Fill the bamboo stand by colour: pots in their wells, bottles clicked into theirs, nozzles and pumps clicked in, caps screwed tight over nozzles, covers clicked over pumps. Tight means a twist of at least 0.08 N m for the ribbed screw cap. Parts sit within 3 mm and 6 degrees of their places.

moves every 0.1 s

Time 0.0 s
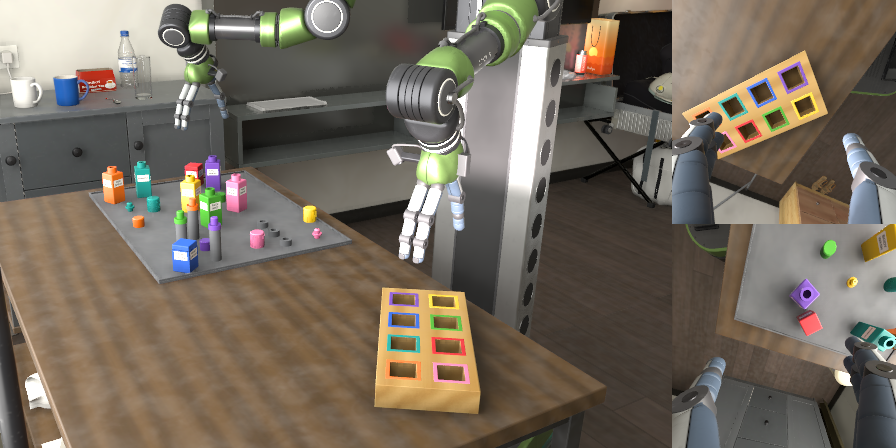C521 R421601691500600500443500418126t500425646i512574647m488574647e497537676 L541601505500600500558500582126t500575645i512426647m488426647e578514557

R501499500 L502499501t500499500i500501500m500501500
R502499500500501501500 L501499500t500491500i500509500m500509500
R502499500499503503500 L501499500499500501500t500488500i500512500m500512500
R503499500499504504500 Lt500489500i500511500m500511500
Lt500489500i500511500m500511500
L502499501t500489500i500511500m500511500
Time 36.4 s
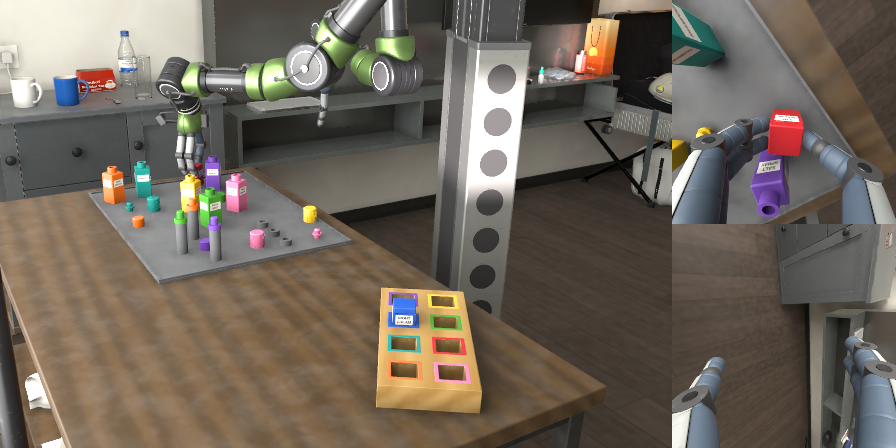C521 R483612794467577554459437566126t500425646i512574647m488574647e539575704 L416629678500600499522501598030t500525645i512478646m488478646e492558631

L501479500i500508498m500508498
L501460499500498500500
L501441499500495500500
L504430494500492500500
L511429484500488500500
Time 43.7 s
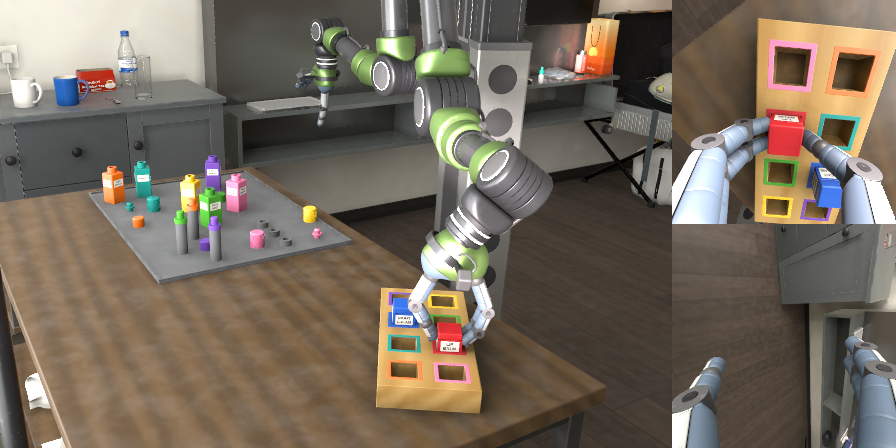C521 R483612794467577554459436566126t500425646i512574647m488574647e539575704 L545628480502600498400502507029t500525645i512478646m488478646e550565565

hold
Lt500493498i500506498m500506498
L501499501t500498500i500502500m500502500
L501498501t500501500i500499500m500499500
L500495502t500502500i500498500m500498500
L498484504t500503500i500497500m500497500
L494472508t500504500i500496500m500496500
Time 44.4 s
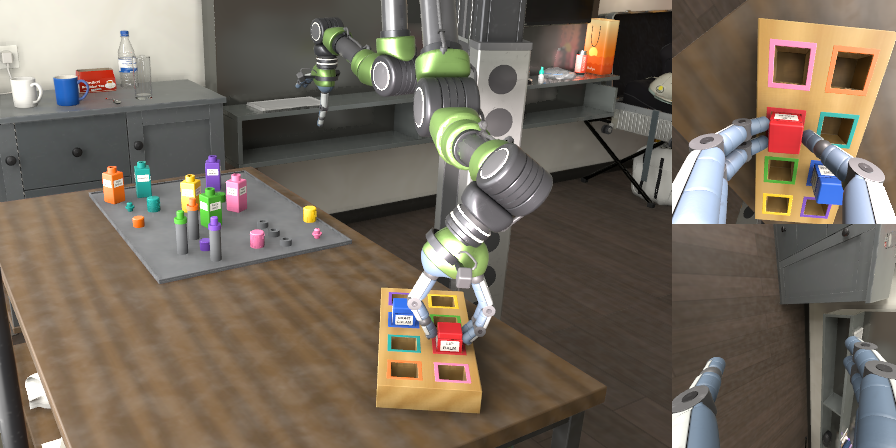C521 R483612794467577554459436566126t500425646i512574647m488574647e539575704 L545626481502600498400502507034t500527645i512476646m488476647e550565566

L481466524500503500500t500505500i500494500m500493500
L467468542500507500500i500495500
L455478557500510500500i500496500
L450487563500510500500
L448494566501510500500
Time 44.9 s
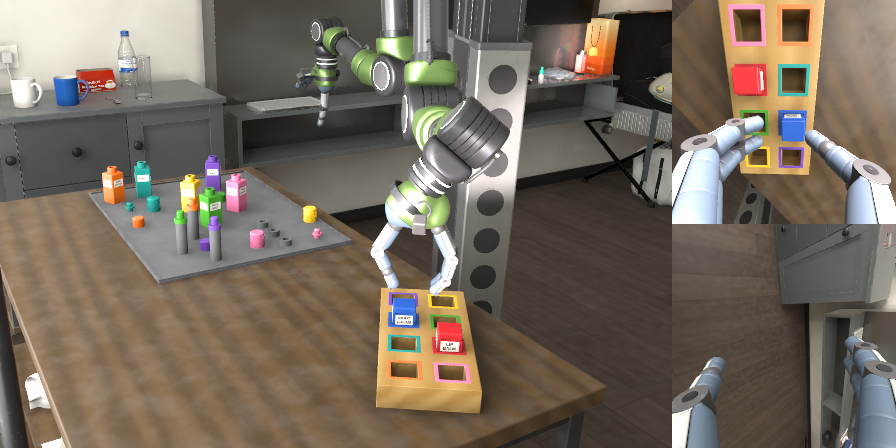C521 R483612794467577554459436566126t500425646i512574647m488574647e539575704 L530614498502600497401502517045t500532645i512469647m488469647e545572581

L448496567501510500500
L448496567501510500500
L448496566501510500500
L448496566501510501500
L448497566501511501500
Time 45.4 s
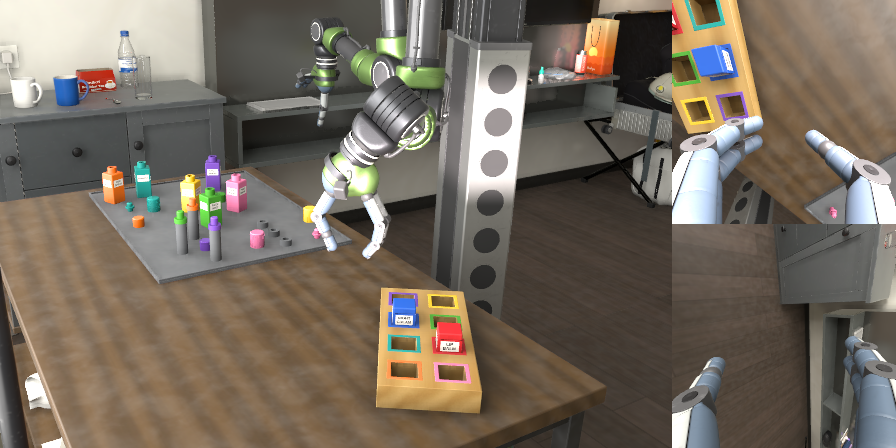C521 R483612794467577554459436566126t500425646i512574647m488574647e539575704 L507613527503600498405503532046t500532645i512469647m488469647e542576604

L448497566501511501500
L448497565501510501500
L448497565501510501500
L447497565501510501500
L447496565501510501500
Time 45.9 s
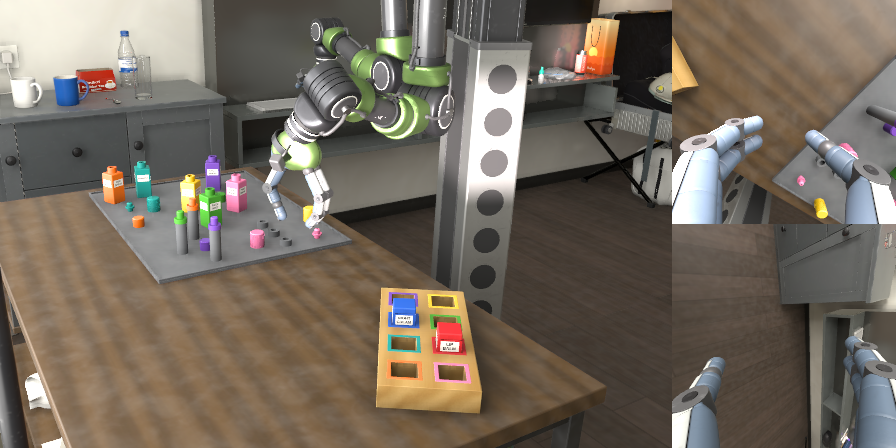C521 R483612794467577554459437566126t500425646i512574647m488574647e539575704 L484611555502600498411503546046t500532645i512469647m488469647e547576616

L447496565501510501500
L447496565501510501500
L447497566501510501500
L447497566501510501500
L447497566501510501500
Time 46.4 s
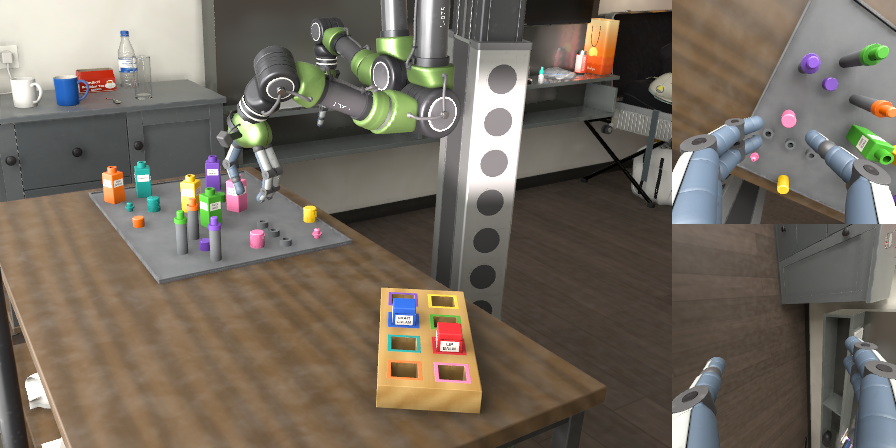C521 R483612794467577554459437566126t500425646i512574647m488574647e539575704 L461610584502600498419503559046t500532645i512469647m488469647e548577613

L447497565501510501500
L448499563501510501500
L456505554501509501500
L465511543501507501500
L479514526
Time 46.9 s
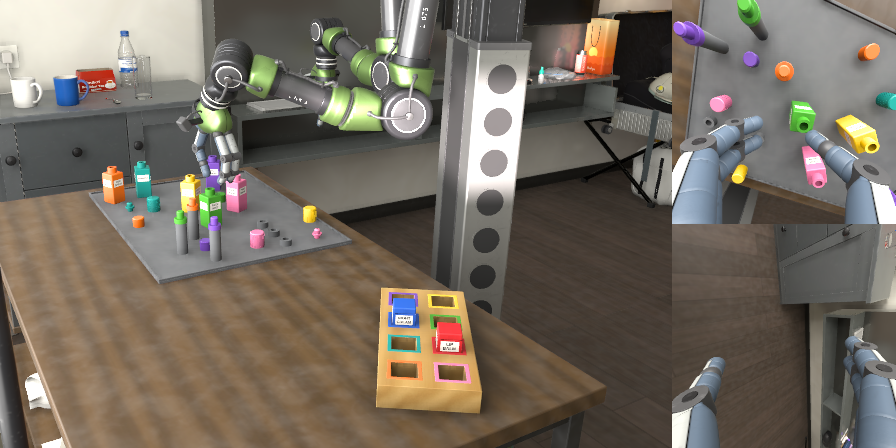C521 R483612794467577554459437566126t500425646i512574647m488574647e539575704 L440611609502600497429503570046t500532645i512469647m488469647e535576609

L489513514501502501500
L497509504
L499504501
hold
hold
